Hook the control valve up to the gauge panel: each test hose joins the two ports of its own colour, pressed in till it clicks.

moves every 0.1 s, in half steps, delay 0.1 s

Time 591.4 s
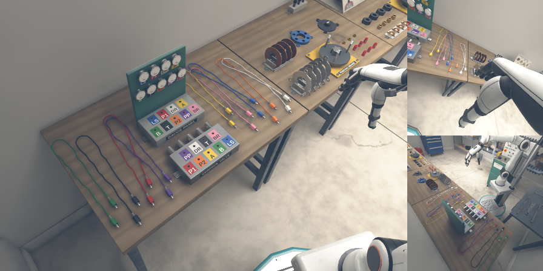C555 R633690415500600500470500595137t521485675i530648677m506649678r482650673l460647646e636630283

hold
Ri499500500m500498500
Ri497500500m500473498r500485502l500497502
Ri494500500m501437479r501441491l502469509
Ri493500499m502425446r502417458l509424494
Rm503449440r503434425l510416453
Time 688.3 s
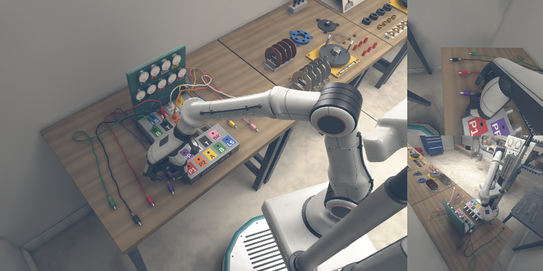C555 R479756376516595474401514492020t524538654i524596657m509562605r486557594l469555584e582638364

R511544488i500495500
R508538490i500495500
R509530492t500501501i501495500
R507518496t500501501i501495500
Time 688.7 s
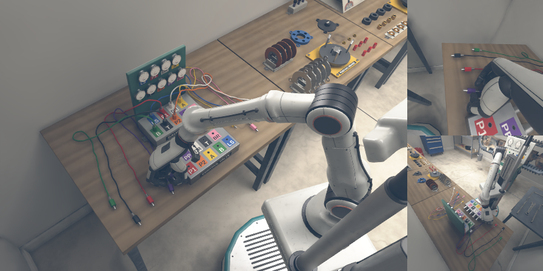C555 R480763374516595473401514493012t525544654i524591657m509562605r486557594l469555584e579640364

Rt499502501i501494500
R504502500t499503500i500495500
Rt499500500i500494500
Rt500508496i502491495m500500498r500500498l501500499
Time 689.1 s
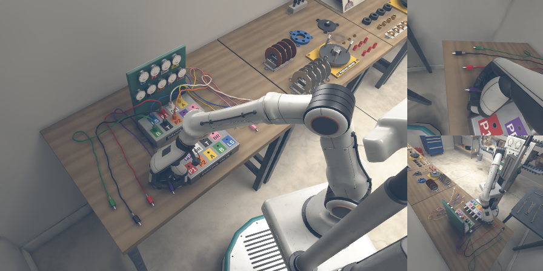C555 R481766373516595474401515493006t525546655i525584657m509562605r486557594l469555584e579640364

Rt501517491i504483489m500499495r500500496l501501496
Rt502525487i505478485r500500496
Ri503480487m500500495r500500496l501501496
Rt502526486i504478487m500500495r500500496l501501497
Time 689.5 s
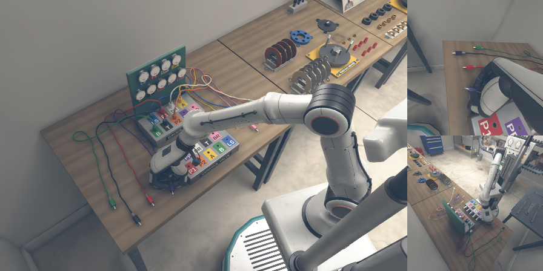C555 R481766373516595474401514493002t526548654i527580655m509561601r486557590l470556581e579640364

Rm500500496r500500496l501501497
Rm500500496r500501496l500501497
Rm500500496r500501496l500501497
R503496501m500500496r499501496l500501497
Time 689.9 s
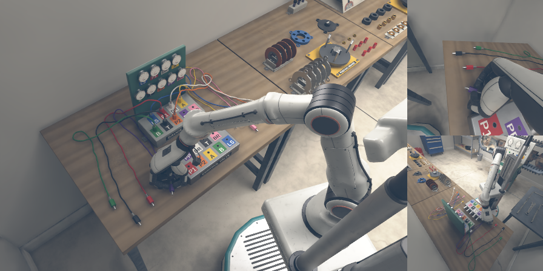C555 R481766373516595474401514493002t526548654i526581656m509561595r486557585l470558577e579640364

R503488501m500501496r499501497l500501497
R504470502502498503500t502524487i504479488r499501497
R507452503506496506500t501520490i503482491m500501497r500501497l500501497
R513434506514490510500t500516492i502486493m500501497r500501497l500501497
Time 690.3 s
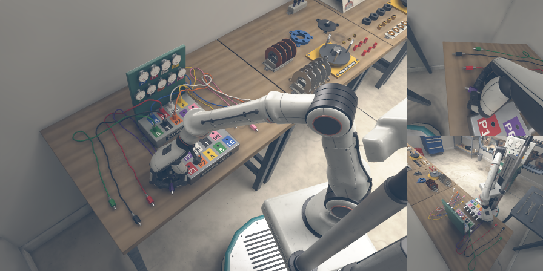C555 R481764373515595474401513492002t526549655i526581656m509562590r486559581l469559573e581639364

R520424509521486518500t500513493i502489494m500502498r500502498
R526418512529480527500t501516492i503487493r499502500l500501500
R532418518535474533500r499502500l500500501
R533418519537472533500m500500501
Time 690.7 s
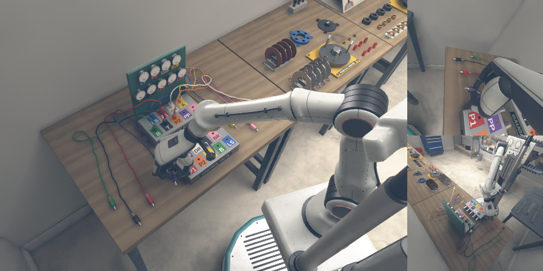C555 R484748376503599490401501483003t526548655i526581656m509564587r486560578l469560571e595632357

R534420521537472533500t501518490i502484491r500501500
R536420520539472532500t502521489i502482490
R534424521539472532500t503523487i504479488l501499501
R534430531537474533500t504526486i505477486
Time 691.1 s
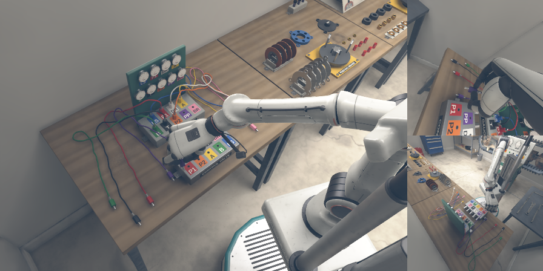C555 R490731382476596517409484461003t525549655i526581657m509564588r486561579l468560571e617629347

R533444545534474531500t504526485
R530462571532476529500
R528478593532476529500
R521498609530478526500
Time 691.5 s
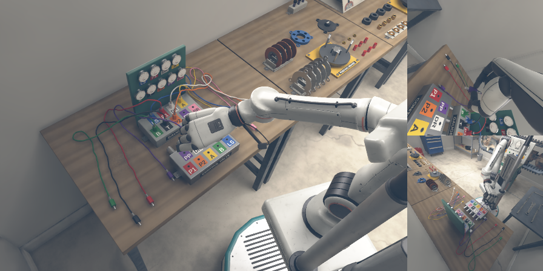C555 R495718390452581532422477441003t525549655i526581657m509564588r486561579l468559572e627629339

R514514621529480524500
R502530624527482524500
R494542622527482524500
R489550618525484522500
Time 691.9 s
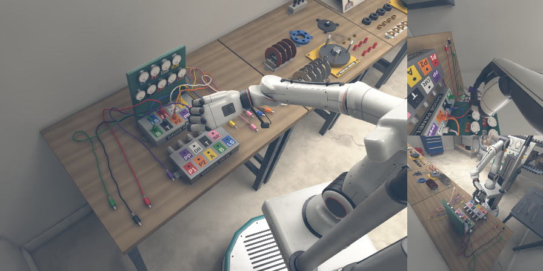C555 R497717417429559539440479423003t525549655i526581657m509564588r486561579l468559572e614629351

R486550610523484521500
R483550598522486519500
R480552588521490518500t503523487i504479488
R479546565515494512500t503524486i504479487
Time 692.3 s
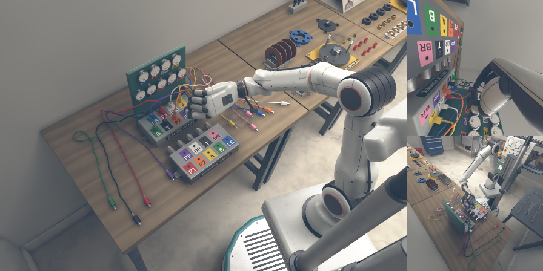C555 R493727441416539537454485413003t525549655i526581657m509564588r486561579l468559572e600637379

R481538545507496507500t503520489i503483490l500500499
R485524521505498504500t502521488i502482489l501500500
R491514508t502517491i501484491m500500499l501500499
R497506499t502513493i501488494
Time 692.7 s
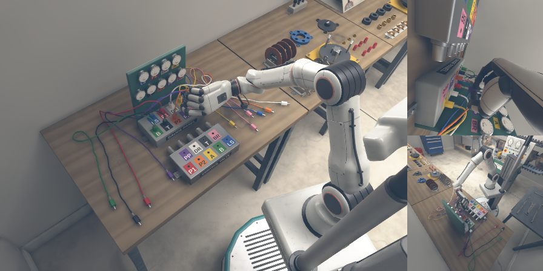C555 R488735452412531536459488410002t526549655i528580657m509564588r486561579l468559572e594646393

R502500499t502512494i501490495
Ri501490495m500500501l500500501
R502496499
hold
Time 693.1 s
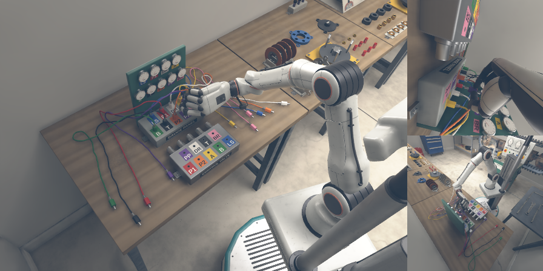C555 R488736453412530537459488410003t525549655i526581657m509564588r486561579l468559571e593647394

hold
hold
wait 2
R503512498502500499500
R502528496503500498500
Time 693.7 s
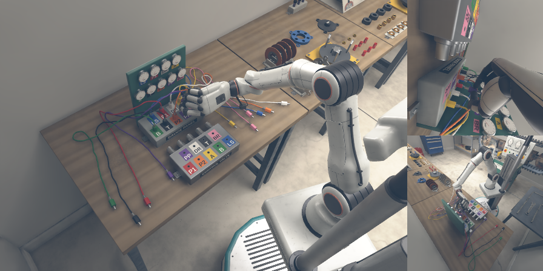C555 R487736453412530537459488410003t525549655i526581657m509564588r486561579l468559572e593646393

R502536496503500498500
R501532497502500496500
R502518499
Rt502513493i502489494l501500500
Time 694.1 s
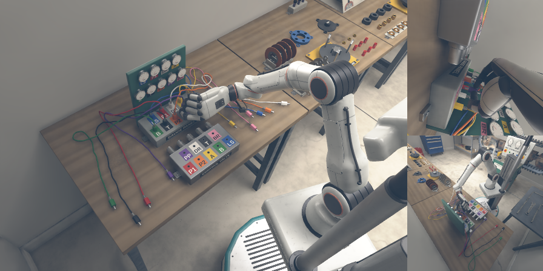C555 R487744452413531537458491409003t525549655i526581657m509564588r486561579l468559572e591649396

hold
Rt502512494i501491495
R503498498
R503506498502500499500
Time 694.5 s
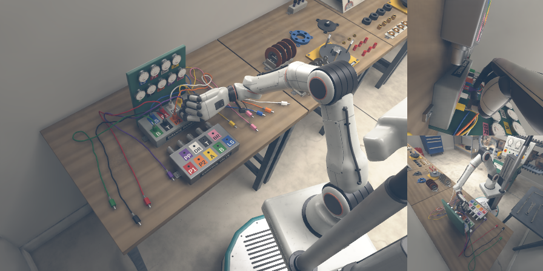C555 R487744453413532537458492409003t525549655i526581657m509564588r486561579l468560572e591649396

R503512498
R505518497
R507518496
R507512496t502513493i502489494
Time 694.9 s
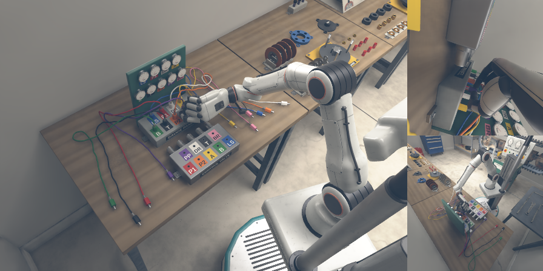C555 R488747452413532537458492409003t525549654i526581657m509564588r486561579l468560572e591650397

Rt503515492i503486492
Rt503518491i503484491
Rt504520489i504481489
Rt504523488i504479488
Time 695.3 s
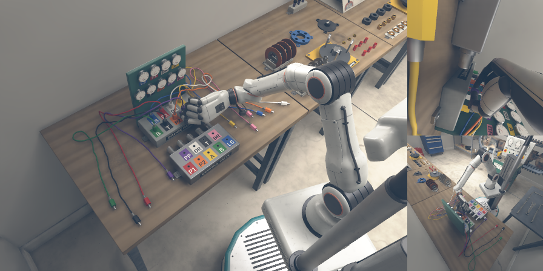C555 R488748452413532537458493409002t525549654i526581657m509564588r486561579l468560572e591650397

Rt505525486i505477485
R502496499
R503492501t504526486i504474484
R503486501t504525487i504476486
